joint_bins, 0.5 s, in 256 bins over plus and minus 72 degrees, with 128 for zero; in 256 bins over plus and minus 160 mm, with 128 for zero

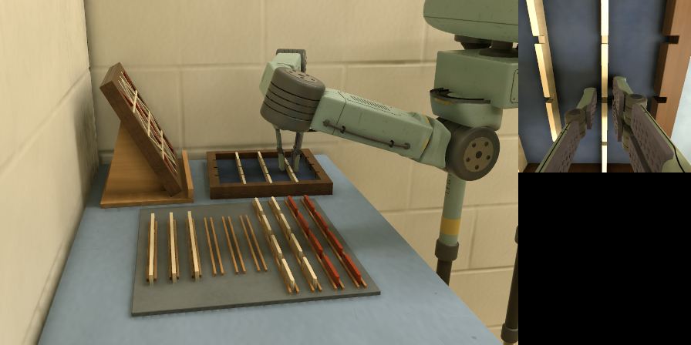R joints 0 107 81 117 71 90 -14, 430 -368 856, 0 0 -100, -97 24 0, 18. Torso joints 560. Base. Camera 956 851 1281, -33 -89 -32, -94 34 0

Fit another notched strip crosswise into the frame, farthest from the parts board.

117 130 119 128 122 134 137 38 128 128 128 128
